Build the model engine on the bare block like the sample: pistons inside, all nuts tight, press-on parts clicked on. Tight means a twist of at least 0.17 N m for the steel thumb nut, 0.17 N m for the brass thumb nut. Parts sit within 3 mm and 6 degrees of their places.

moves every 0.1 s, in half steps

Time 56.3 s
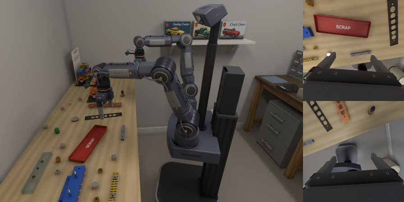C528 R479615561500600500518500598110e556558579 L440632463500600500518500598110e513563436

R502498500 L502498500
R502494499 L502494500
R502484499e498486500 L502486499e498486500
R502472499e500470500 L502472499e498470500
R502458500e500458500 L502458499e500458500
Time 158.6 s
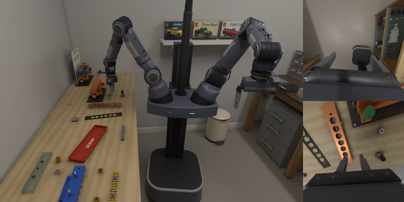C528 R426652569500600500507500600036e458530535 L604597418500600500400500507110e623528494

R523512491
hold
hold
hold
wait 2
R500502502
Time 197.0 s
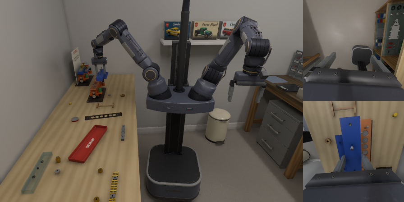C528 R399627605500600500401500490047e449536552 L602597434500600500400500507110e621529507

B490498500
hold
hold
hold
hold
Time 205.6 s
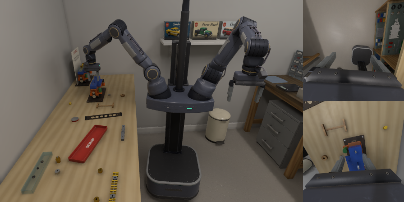C528 R390632583499600500400499504056e449536548 L602597434500600500400500507110e621528509

R520470517500538500500
R520478517500538500500
R522484518500536500500
R522492518500536500493
R522498518500536500500
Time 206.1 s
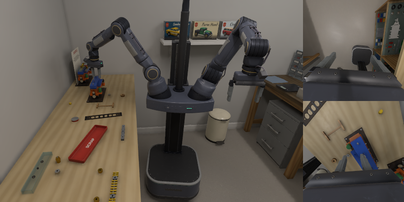C528 R395628587500600500407499538042e453533549 L602597434500600500400500507110e621529509

R522500518500538500494
R522502518500538500500
R522512518498536500500
R522524518498536500500
R520530517500536500500
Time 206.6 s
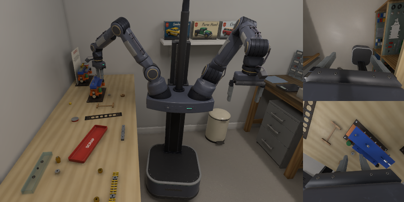C528 R401632591500600500425500567036e453533549 L602597434500600500400500507110e621529509

R518528517500536500500
R519530515500536500500
R521534515500536500500
R521536515500536500500e477516492
R520538517500538500500e475520494
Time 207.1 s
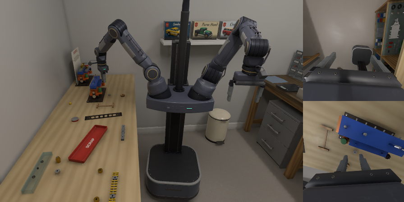C528 R406641595500600500452500587036e449536548 L602597434500600500400500507110e621528509

R520548517500536500500
R522558520500536500500
R522564518500536500500
R521564515500534500500
R517552513500528500500
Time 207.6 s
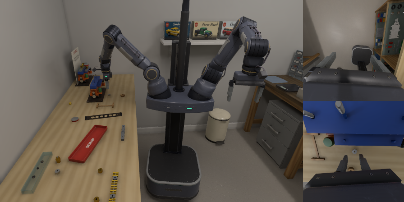C528 R411657599500600500482500598036e440544549 L602597434500600500400500507110e621529509

R514538512500522500500
R507518506
hold
R502498500
hold
R502502500
R501518502
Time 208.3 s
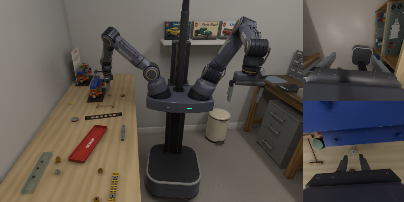C528 R412660600500600500489500599036e437547550 L602597434500600500400500507110e621529509

R501536502500502500500
R500544502
R500544500
R501540502
R501532502
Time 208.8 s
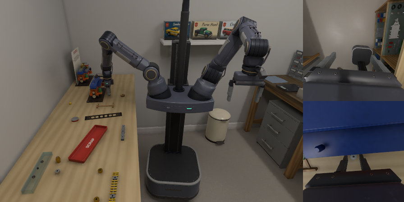C528 R412671600500600500489500599036e431554553 L602597434500600500400500507110e621529509

R501516502
R502504500
hold
R500500500500500502495
hold
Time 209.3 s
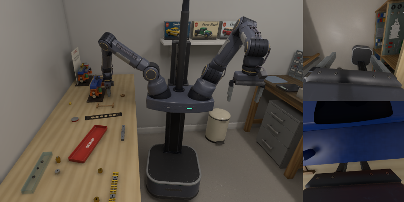C528 R412674600500600500489500599036e430555553 L602597434500600500400500507110e621529509

R501498502500500500500
R501498502500500500495
R502498500
R502498500500500500495
hold
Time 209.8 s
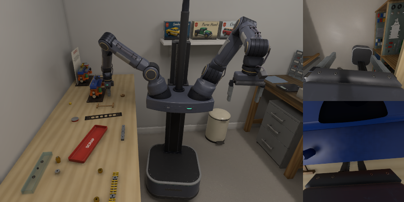C528 R412673600500600500489500599021e431555553 L602597434500600500400500507110e621529509

R501500502500500500495
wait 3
R502500500500500500495
hold
hold
R502476500
R500450502500498500500
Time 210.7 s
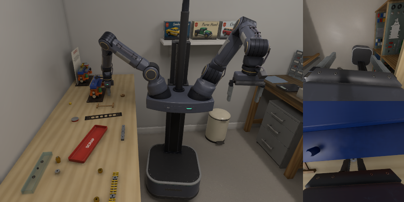C528 R412672600500600500489500599020e431554553 L602597434500600500400500507110e621529509

R494424509500492500500
R485410517500486500500
R477406525500478500500
R469406532500474500500
R466418537500470500500
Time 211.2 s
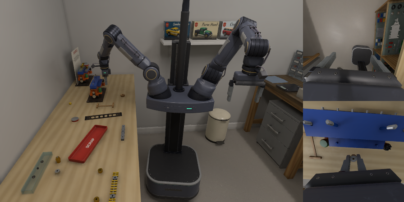C528 R406647606500600500472500596020e440544552 L602597434500600500400500507110e621529509

R464432538500466500500
R462452538500464500500
R459468541500464500500
R461478540498464500500
R461480540500464500500
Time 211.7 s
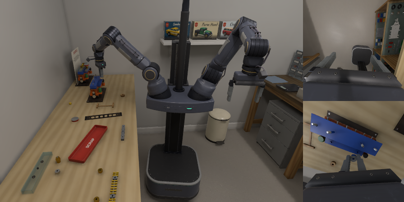C528 R396638615500600500445500584020e438547557 L602597434500600500400500507110e621529509

R459480539500466502500
R459480539500466502500
R461482540500466502500
R464484536500466500500
R472488528500474500500
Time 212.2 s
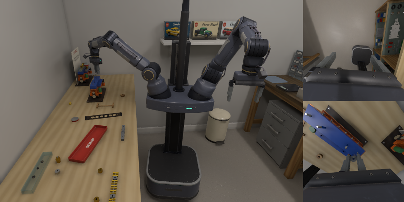C528 R385633625501600500420501560020e433554566 L602597434500600500400500507110e621529509

R483490520500482500500
R493494511500490502500
R499496504
hold
hold
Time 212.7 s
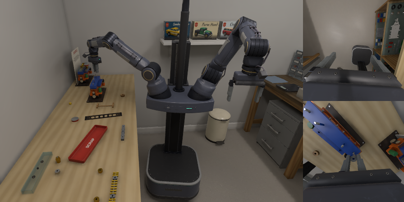C528 R383632627500600499417500555020e432557569 L602597434500600500400500507110e621529509

R501514502e491510496
R501528502
R501530502
R502520500
hold
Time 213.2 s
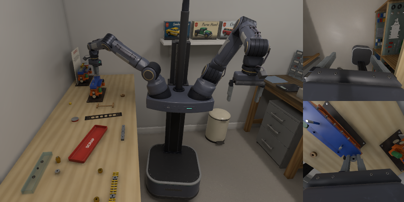C528 R383638627500600499417500556020e430559569 L602597434500600500400500507110e621528509

R502502500
hold
hold
R502506500
R502512500500508500500
R502510500500546500500
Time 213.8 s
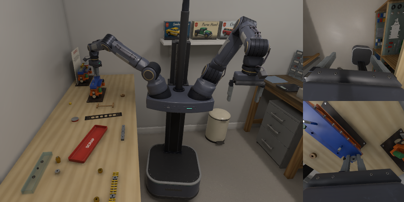C528 R383640627500600500420501560020e430560569 L602597434500600500400500507110e621528509

R502502500502588500500
R502500500502610500500
R501500502500616500500
R501500502500616500500
R501500502500616500500
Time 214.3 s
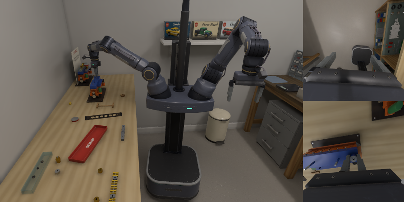C528 R383640627500600500496500600020e428562566 L602597434500600500400500507110e621528509

R501500502500614500500e489518487
R501500502500614500500
R502500500500614500500
R501500502500616500500
R501500502500616500500
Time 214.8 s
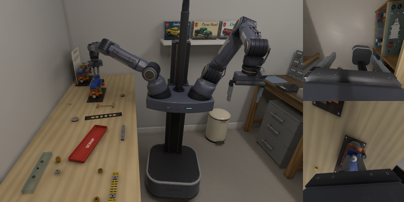C528 R383640627500600500589500545020e425566564 L602597434500600500400500507110e621528509

R501500502500612500500
R501500502500614500500e488520489
R501500502500614500500
R501498502500614498500
R501498502500614498500
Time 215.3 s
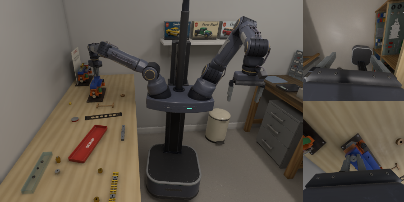C528 R383640627500600500584500446020e423570562 L602597434500600500400500507110e621528509

R501498502500616500500
R501498502500616500500e494518492
R501498502500614500500
R502498500500614500500
R502498500500616500500
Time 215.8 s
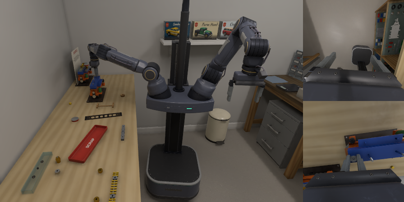C528 R383640627500600499497499400020e421574560 L602597434500600500400500507110e621529509

R501498502500614500500
R501498502500616500500e493518494
R501498502500606500500
R502498500500570500500
hold
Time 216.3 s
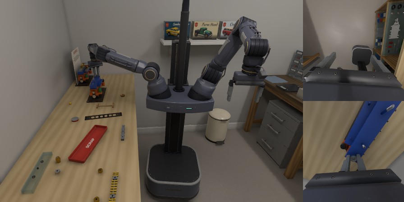C528 R383640627500600500424499435020e420577559 L602597434500600500400500507110e621529509

R502498500500504500500
hold
hold
R501498502500500500510
R501498502500500500508
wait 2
R502498500500492500500
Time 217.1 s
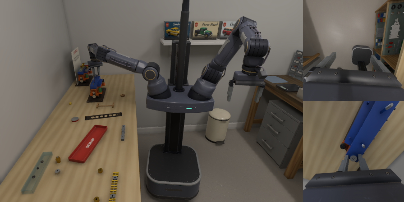C528 R383640628500600500424499435028e420577559 L602597434500600500400500507110e621529509

R502498500500456500500
R502498500500416500500
R504498501500396500500e503492503
R502500500500394500500
R502498500500394500500
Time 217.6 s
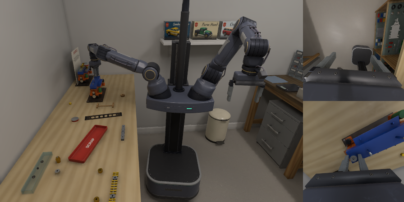C528 R383640627500600500483500402028e421575560 L602597434500600500400500507110e621529509

R502498500500390500500
R504498501500392500500e503490503
R504498501500390500500
R502498500500392500500
R501498502500392502500
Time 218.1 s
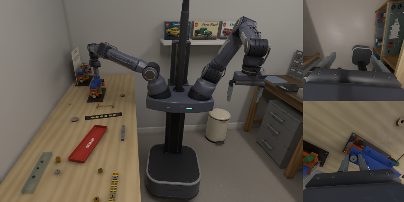C528 R382640627500600500573500432028e423571561 L602597434500600500400500507110e621528509

R504498501500394500500
R504498501500394500500e505490505
R502498500500390500500
R502500500500392500500
R502498500500390500500
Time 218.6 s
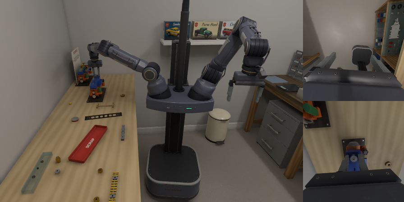C528 R383640627500600500597500522028e425567563 L602597434500600500400500507110e621529509

R502498500500392500500
R502498500500392500500e504492507
R503498503500392500500
R501498502500392500500
R502498500500392500500
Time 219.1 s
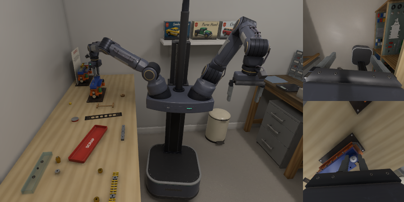C528 R383640628500600500536500593028e427564565 L602597434500600500400500507110e621529509

R502498500500392500500
R502498500500390500500
R502498500500392500500e506492508
R502498500500390500500
R502498500500394500500
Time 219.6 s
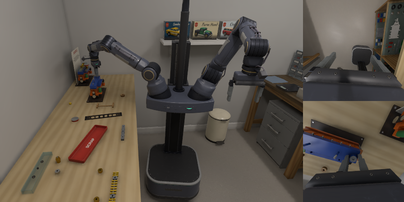C528 R382640627500600500442500582028e429561568 L602597434500600500400500507110e621529509

R502498500500392500500
R504498501500392500500
R504498501500398500500
R503498503500434500500
hold
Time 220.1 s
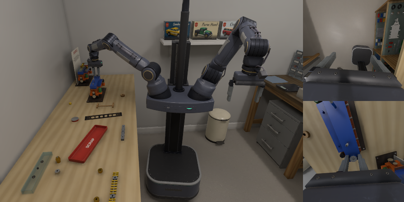C528 R383640627500600500400500509028e431559571 L602597434500600500400500507110e621529509

hold
R502500499500500502495
hold
R502498500
hold
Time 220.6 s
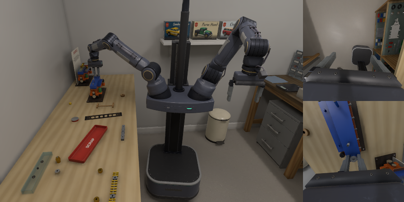C528 R383640627500600500400500507023e432558571 L602597434500600500400500507110e621529509

R501498502500500500495
hold
R502498500500500500495
hold
R502498500500508500495
R502498500500546500500
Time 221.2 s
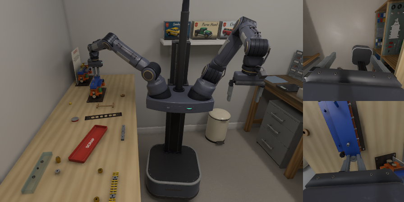C528 R383640627500600500400500510020e431558571 L602597434500600500400500507110e621529509

R502498500500586500500e484514488
R502498500500606500500
R502498500500610500500
R502498500500610500500
R501498502500610500500
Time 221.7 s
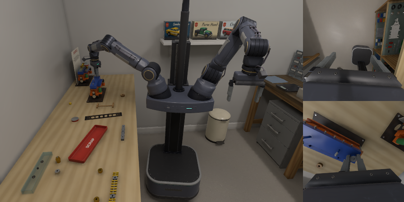C528 R383640627500600500446500584020e429561567 L602597434500600500400500507110e621528509

R501498502500612500500
R501498502500612500500
R502498500500612500500
R502498500500612500500e488516489
R502498500500612500500
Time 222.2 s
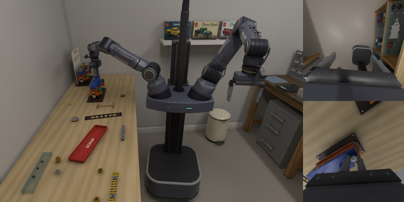C528 R383640627500600500543500590020e426564565 L602597434500600500400500507110e621528509

R501498502500610500500
R501498502500610500500
R501498502500610500500
R501498502500612500500e490518491
R501498502500612500500
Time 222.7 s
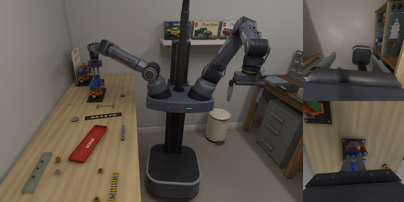C528 R383640627500600500599500512020e424568563 L602597434500600500400500507110e621528509

R501498502500612500500
R501498502500612500500
R501496502500614500500
R501496502500612500500e492518492
R501496502500612500500
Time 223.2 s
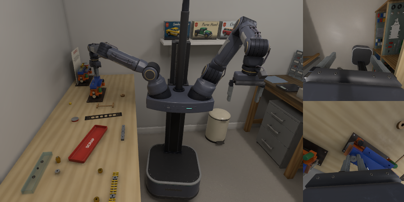C528 R383640627500600500562500422020e422572561 L602597434500600500400500507110e621528509

R502496500500610500500
R501496502500610500500
R501496502500612500500
R501496502500612500500e493520494
R501496502500604500500
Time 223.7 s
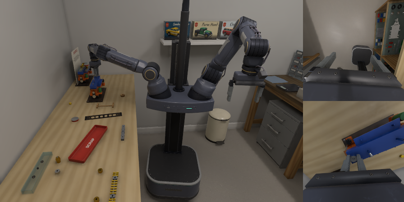C528 R383640627500600499467499406020e421575560 L602597434500600500400500507110e621528509

R502496500500566500500
hold
R502496500500504500500
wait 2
R501496502500500500510
R501496502500500500508
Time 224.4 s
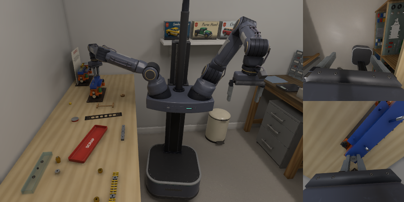C528 R383640627500600499441499419020e420577559 L602597434500600500400500507110e621529509

hold
hold
hold
hold
R502500500500492500500
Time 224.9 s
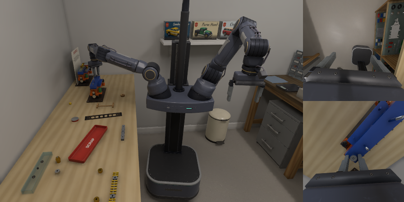C528 R383640628500600500441500419028e420577560 L602597434500600500400500507110e621529509

R502500500500456500500
R502498500500418500500
R504498501500398500500
R504498501500390500500e504490501
R502498500500392500500
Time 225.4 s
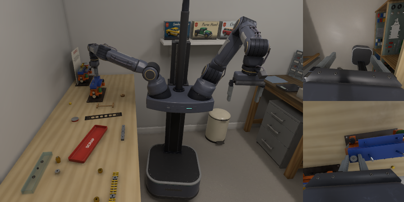C528 R383640628500600500516500401028e421574560 L602597434500600500400500507110e621528509

R502498500500390500500
R502498500500392502500
R504498501500394500500
R504498501500392500500e505490505
R502498500500390500500
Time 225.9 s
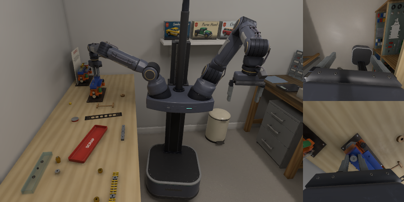C528 R383640627500600500591500458028e423570561 L602597434500600500400500507110e621528509

R502498500500392500500
R502498500500390500500
R503498503500392500500e504490507
R501498502500390500500
R502498500500394500500
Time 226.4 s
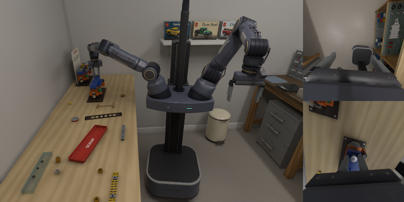C528 R382640627500600500585500552028e425567563 L602597434500600500400500507110e621528509

R502498500500392500500
R504498501498392500500
R502498500500390500500
R502498500500392500500e507492506
R502498500500390500500
